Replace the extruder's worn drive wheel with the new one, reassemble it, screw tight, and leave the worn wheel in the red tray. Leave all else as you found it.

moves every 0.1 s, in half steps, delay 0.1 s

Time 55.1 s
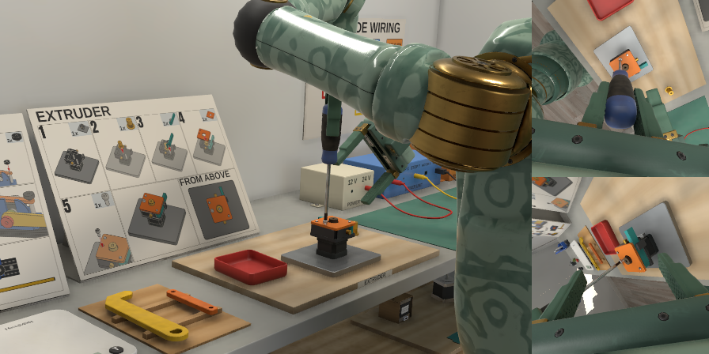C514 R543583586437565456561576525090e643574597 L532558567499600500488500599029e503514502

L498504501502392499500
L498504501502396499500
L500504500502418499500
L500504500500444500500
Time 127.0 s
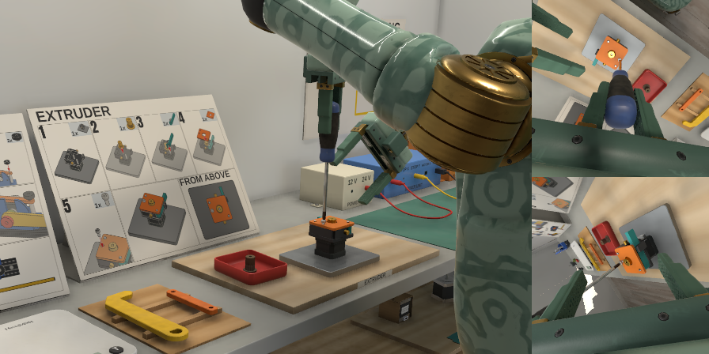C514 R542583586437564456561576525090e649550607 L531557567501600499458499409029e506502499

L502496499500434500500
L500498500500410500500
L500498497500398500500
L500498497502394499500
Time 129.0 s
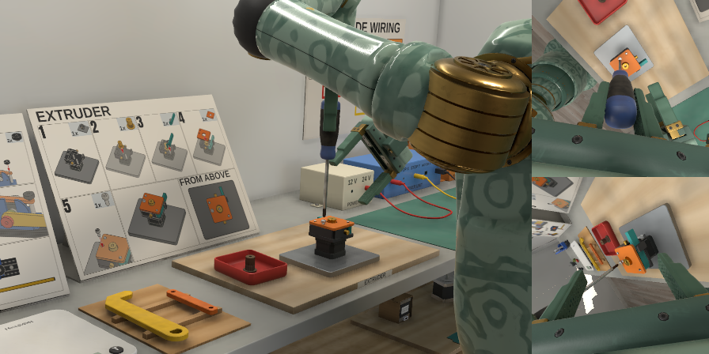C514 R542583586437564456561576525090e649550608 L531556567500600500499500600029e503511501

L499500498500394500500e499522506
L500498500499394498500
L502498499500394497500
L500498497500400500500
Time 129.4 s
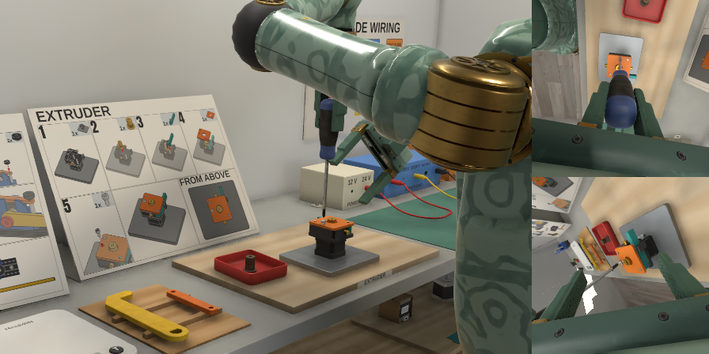C514 R542583586437564456561576525090e649550608 L531556567499600500430500572029e503515502

L499500498500436500500
L500498500500476500500
hold
L502498499500500500500
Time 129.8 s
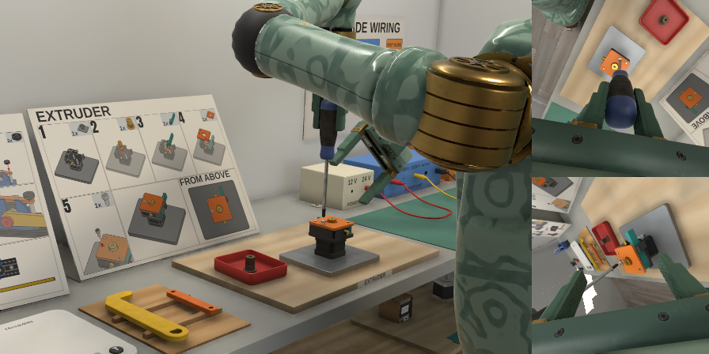C514 R542583586437564456561576525090e649550607 L531556567499600500409500540029e503517502

L502500499
L502504499
L502506499
L502506499
L502506499
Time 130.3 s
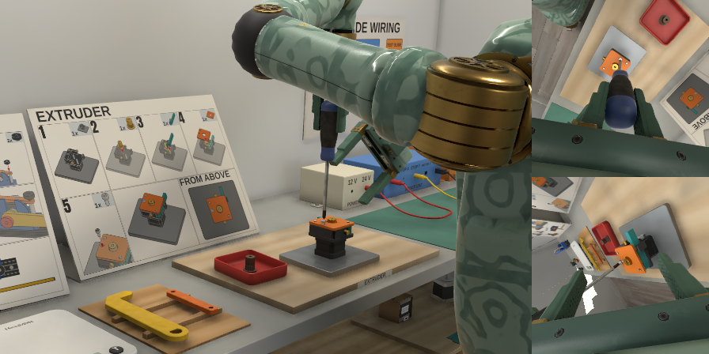C514 R542583586437564456561576525090e649550607 L531557567500600500409500541029e503517502

L500506497500506500500
L502506499502518499500
L500504500502550499500
L502504499500584500500
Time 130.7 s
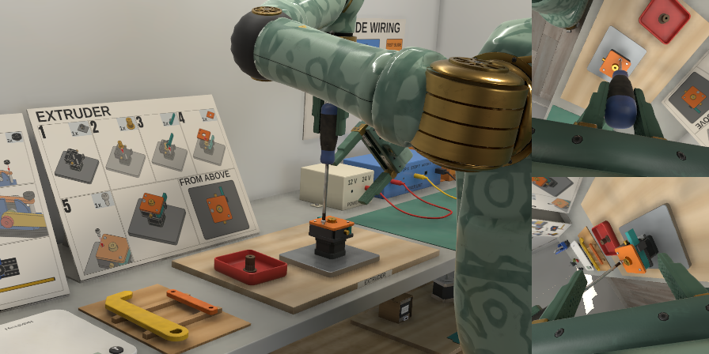C514 R542583586437564456561576525090e649550608 L531558567499600500411500545029e503518502

L503504500500604500500
L503504500500608500500
L502502499500608500500
L502502499500606500500
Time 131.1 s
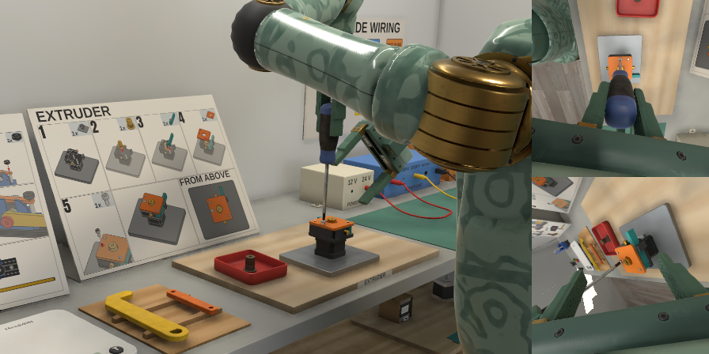C514 R542583586437564456561576525090e649550607 L531558567499600500458500591029e503514501

L502502499500606500500
L503502500500608500500e500492497
L503502500500608500500
L503502498500608500500
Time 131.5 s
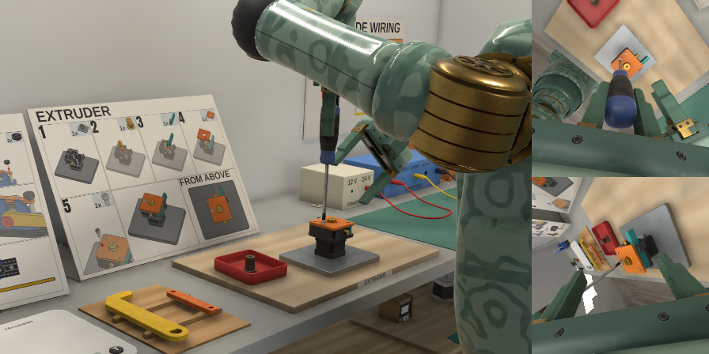C514 R542583586437564456561576525090e649550608 L531558567500600500532500595029e503511500

L503502498502606499500
L502502499500608500500
L503502500499608498500
L503502500500606500500
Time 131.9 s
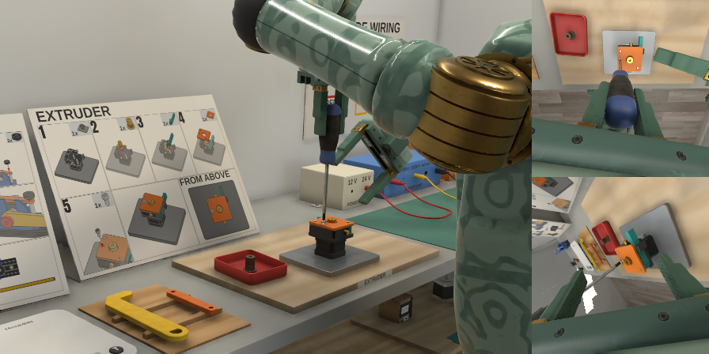C514 R542583586437565456561576525090e649550608 L531558567500600501589500546029e503508500

L503502498500606500500
L503502498500608500500
L502502499499608498500e498500501
L502502499499606498500
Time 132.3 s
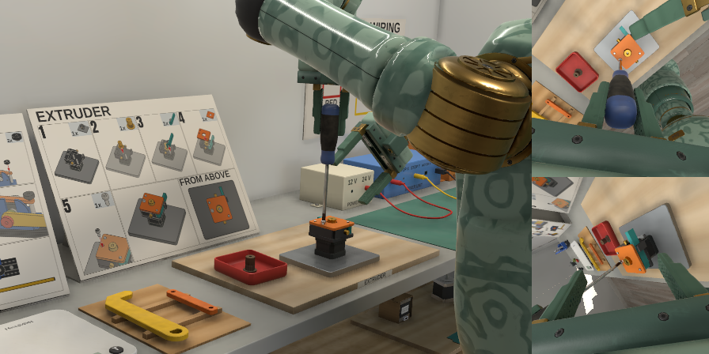C514 R542583586437564456561576525090e649550608 L531558567500600501596500472029e504505499

L502502499499606498500
L503502498500608500500
L503502498498608501500
L502502499498606501500
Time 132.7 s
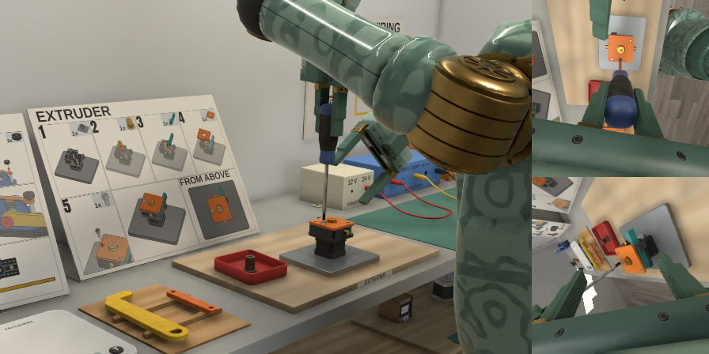C514 R542583586437564456561576525090e649550608 L531558567500600500550500413029e504504499

L502502499497606500500
L502502499499602498500
L502502499500582500500
L502500499500556500500
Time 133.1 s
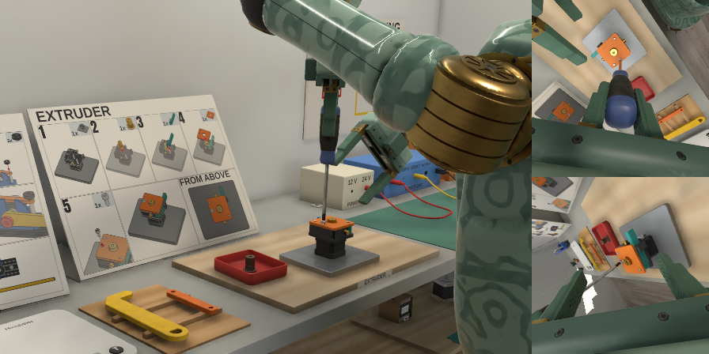C514 R542583586437564456561576525090e649550608 L531558567500600500477500403029e505502499

L502496499499524498500
L502490499499498498500
L502486499500476500500
L500488497500460500500
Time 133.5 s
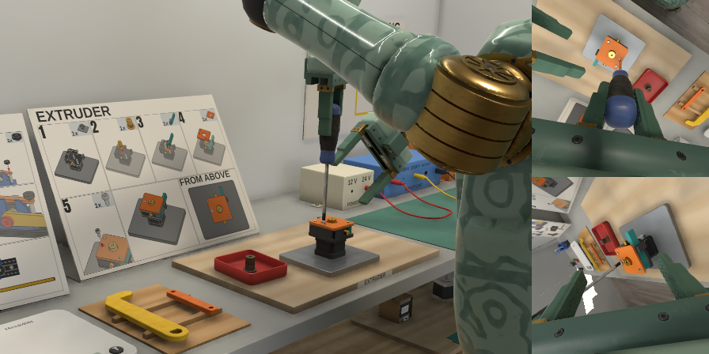C514 R542583586437564456561576525090e649550608 L531558567500600499456500410029e506502499

L499494498500434500500
L500498500499410498500
L500500500502396499500e494512502
L502498499502394499500
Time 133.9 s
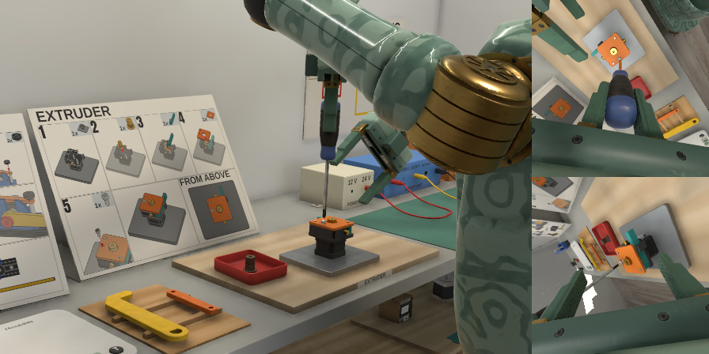C514 R542583586437564456561576525090e649550608 L531556567500600499499499400029e506501499

L500498497500394500500
L502498499499396498500
L502500499500396500500
L502500499500394500500
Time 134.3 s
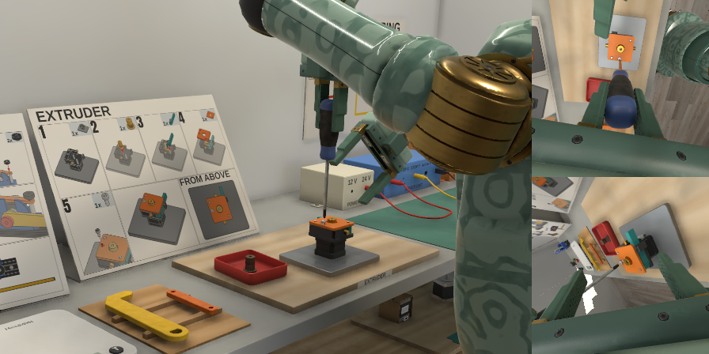C514 R542583586437564456561576525090e649550608 L531556567501600499568499427029e505503499

L500498497500394500500
Re500500500 L502498499502394499500e494516502
L502498499502394499500
L502500499500394500500
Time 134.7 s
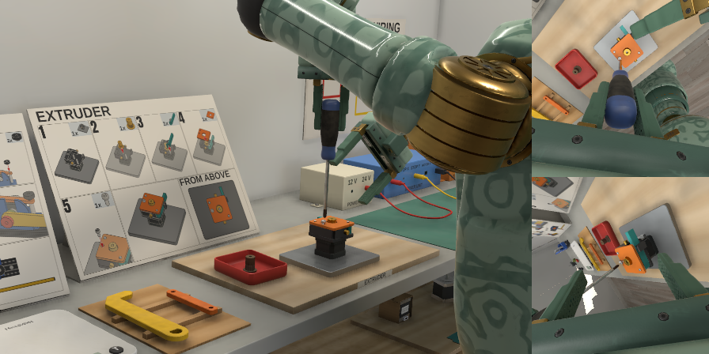C514 R542583586437564456561576525090e649550608 L531556567501600500600499494029e504505499

L500498500500394500500
L502500499499394498500
L500500500499394498500
L500498500500394500500
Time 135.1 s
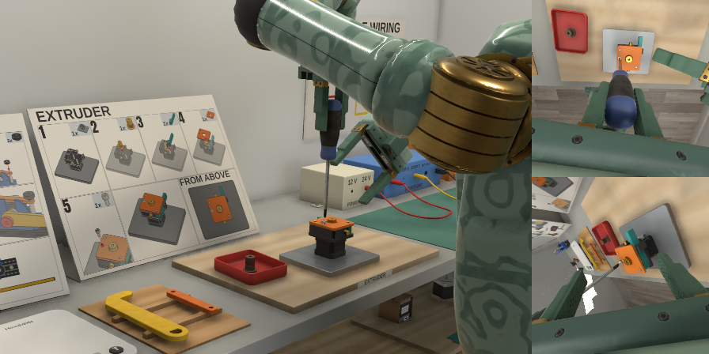C514 R542583586437564456561576525090e649550608 L531556567500600501576499565029e503508500

L502498499500394500500
L502498499500394500500
L499500498500394500500e498518504
L499498498500392500500
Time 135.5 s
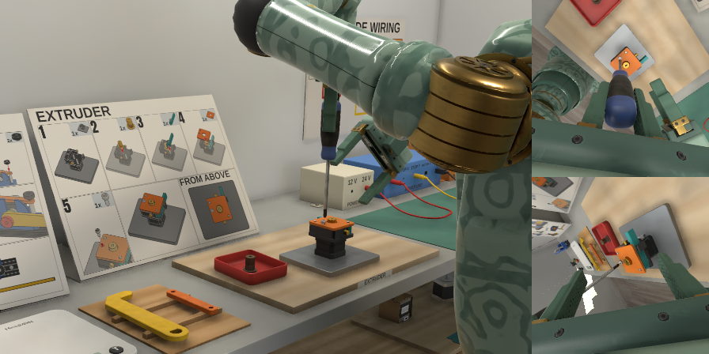C514 R542583586437564456561576525090e649550608 L531556567500600500510500600029e503510500

L502498499500394497500
L502498499500394497500
L500500500500394500500
L499500498500400500500
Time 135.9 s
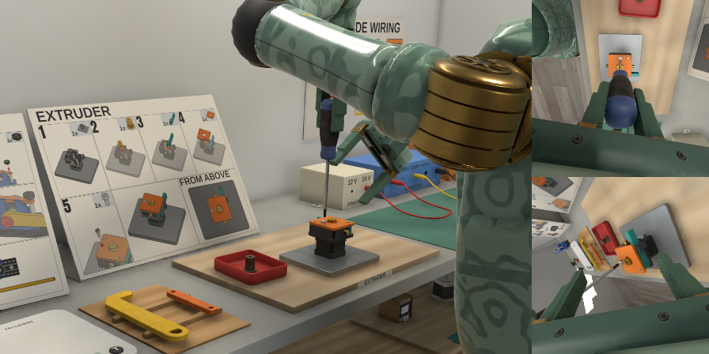C514 R542583586437564456561576525090e649550607 L531556567500600500438500578029e503514501

L500500497500436500500
hold
L502498499500496500500
hold
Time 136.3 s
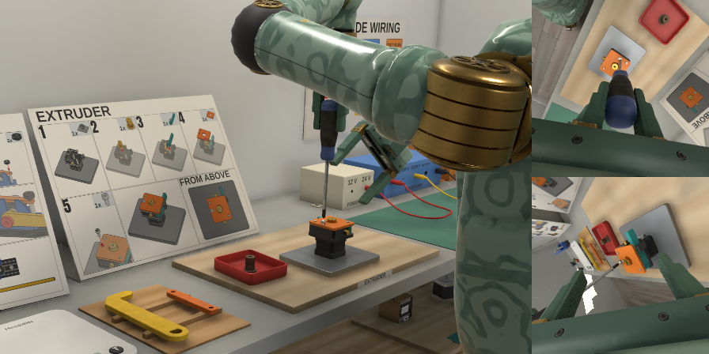C514 R542583586437564456561576525090e649549607 L531556567499600500409499541029e503515502

hold
L500500500
L500504500
L499506498
L500506497
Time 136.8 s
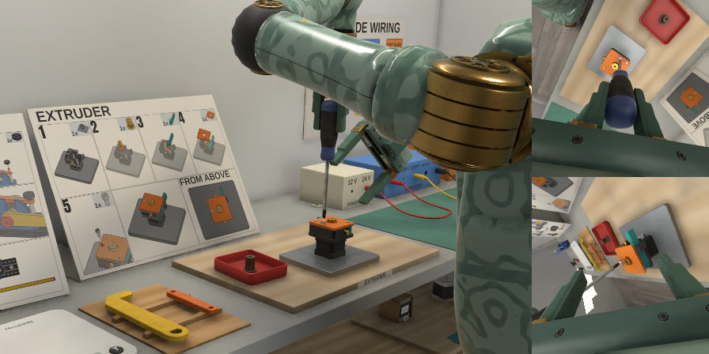C514 R542583586437564456561576525090e649549607 L531557567499600500409499541029e503516502

L502506499500504500500
L502506499500516500500
L500502500500550500500
L500502500500586500500e498496497
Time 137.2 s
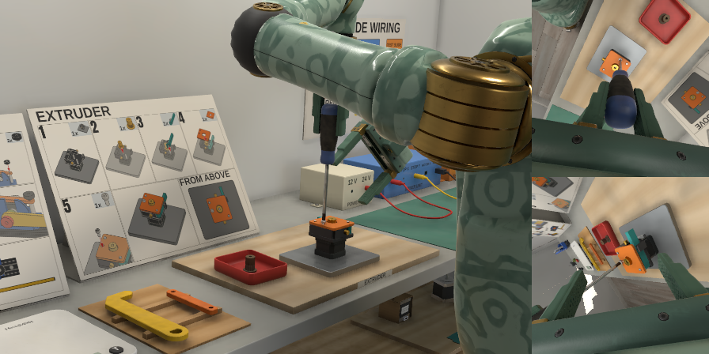C514 R542583586437564456561576525090e649549607 L531558567499600500411499545029e503516502

L502502499500604500500
L502502499501606502500
L502502499500606500500
L503502500500606500500
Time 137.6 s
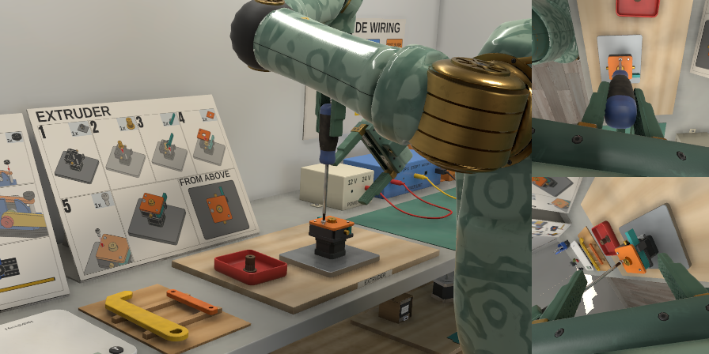C514 R542583586437564456561576525090e649550608 L531558567500600500458500591029e502514501

L503502500500606500500
L504502499500606500500
L503502498500608500500
L503502498500606500500
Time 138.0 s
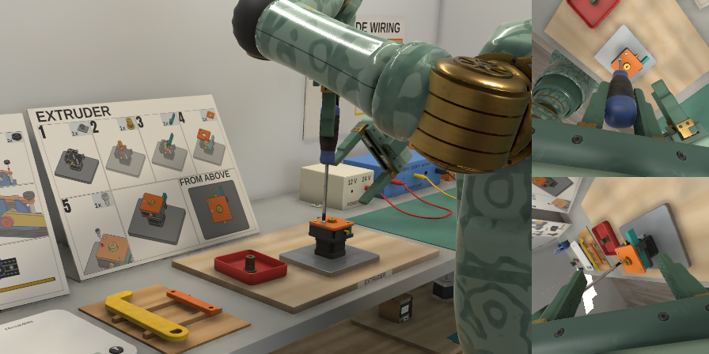C514 R542583586437564456561576525090e649550608 L531558567500600500532500595029e503510500

L502502499500606500500
L502502499499606498500
L502502499499606498500
L503502498500606500500e500500500
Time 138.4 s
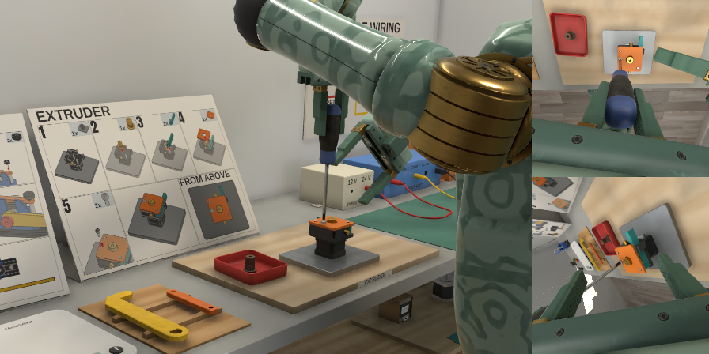C514 R542583586437564456561576525090e649550608 L531558567500600500589500546029e504507500

L503502498500606500500
L502500499500606500500
L502500499499606498500
L502500499498606501500
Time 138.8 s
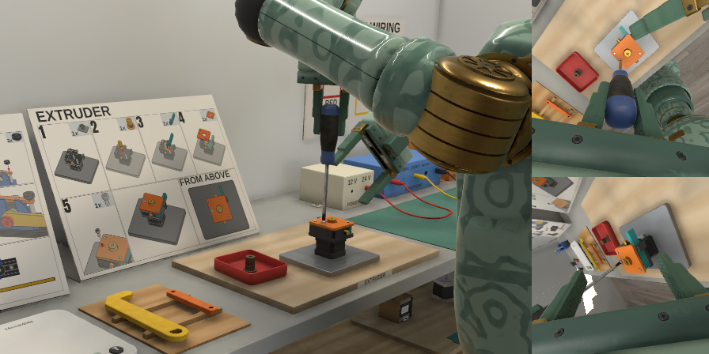C514 R542583586437564456561576525090e649550608 L531558567500600500596500472029e504506499

L502500499498606501500
L502500499500606500500
L500500497500606500500
L502500499500606500500
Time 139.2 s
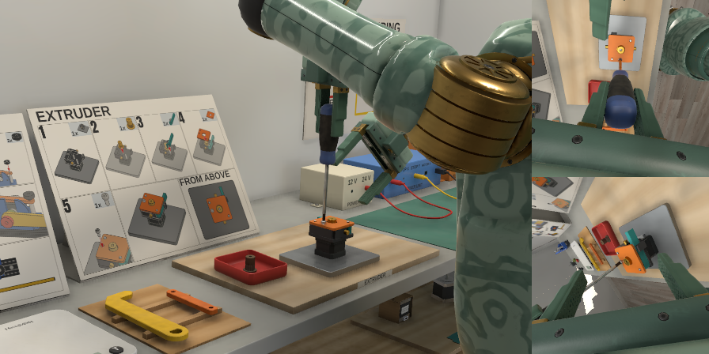C514 R542583586437564456561576525090e649550608 L531558567500600500550500413029e505504499

L500500500498606501500
L500500500498602501500
L500500500500582500500
L502500499500554500500
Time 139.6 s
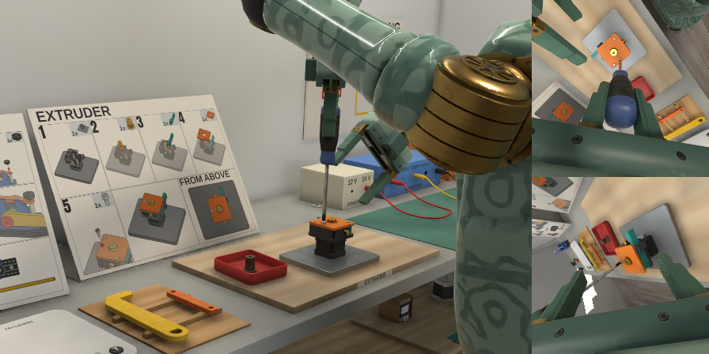C514 R542583586437564456561576525090e649550608 L531558567500600500477500403029e506502499

L502494499500522500500
L502488499500496500500
L502486499500476500500
L499490498500462500500
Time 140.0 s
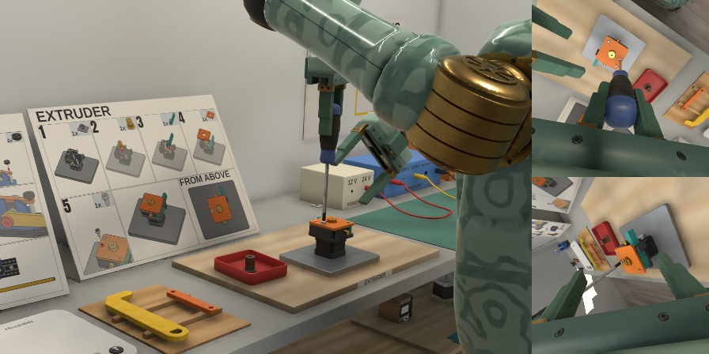C514 R542583586437564456561576525090e649550608 L531557567500600500456500410029e506501499

L499494498500434500500
L500498500499410498500e494512499
L502500499500398497500
L502500499502394499500
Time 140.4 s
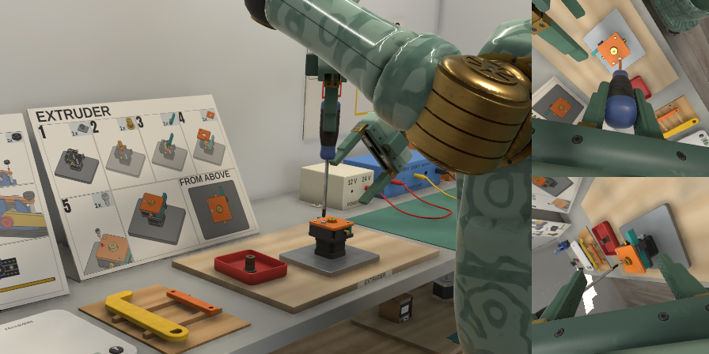C514 R542583586437564456561576525090e649550608 L531556567500600499500499400029e506502499

L500498497500394500500
L500498497500394500500
L502498499500394500500
L502498499500394500500
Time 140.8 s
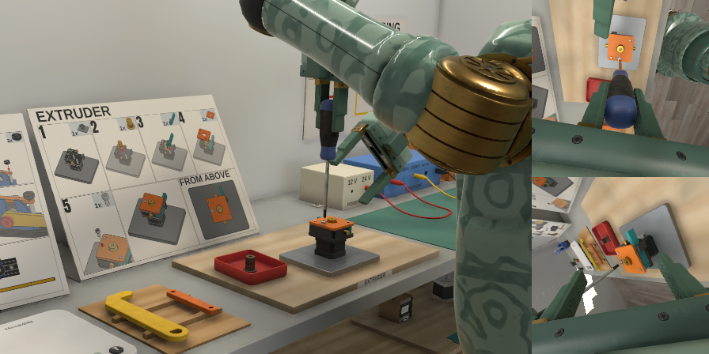C514 R542583586437564456561576525090e649550608 L531556567500600500569499427029e505503499

L502498499500394500500
L500498500500394500500
Re500500500 L500500500502394499500e494516502
L502500499502394499500
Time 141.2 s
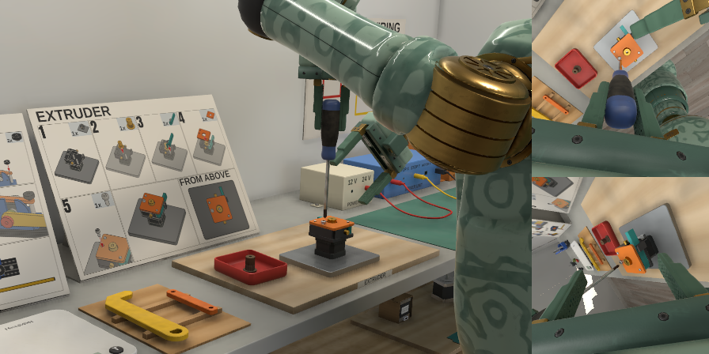C514 R542583586437564456561576525090e649550608 L531556567500600500600500495029e505504499

L500500497499394498500
L502498499499394498500
L502498499500394500500
L500498500500394500500
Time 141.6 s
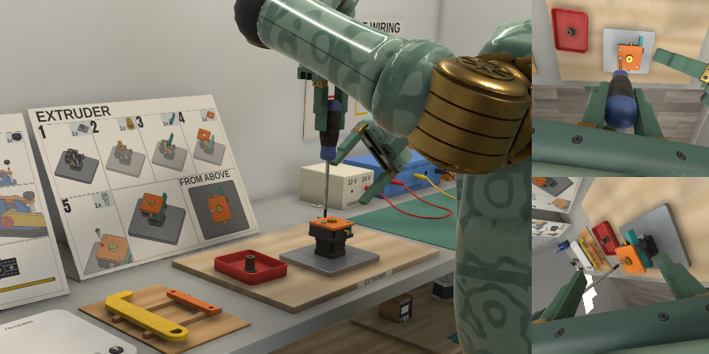C514 R542583586437564456561576525090e649550608 L531556567501600500575499566029e504507500

L500498500500394500500
L500500500500394500500
L502500499500394500500e498518504
L502498499499394498500
